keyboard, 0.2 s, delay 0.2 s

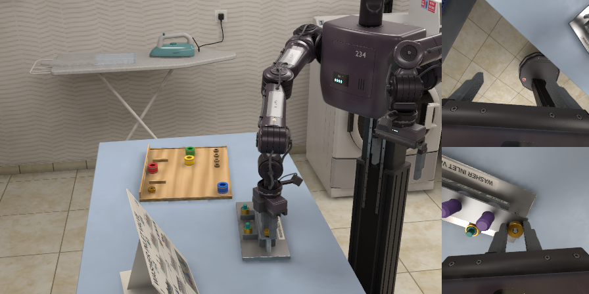R 122 915 1417, 0 100 0, 48 0 -88, 27. L 432 665 1316, 0 100 0, -67 0 74, 110. Base. Camera 1861, -1 42 91, 100 2 0

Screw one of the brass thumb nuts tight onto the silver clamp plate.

R> z15
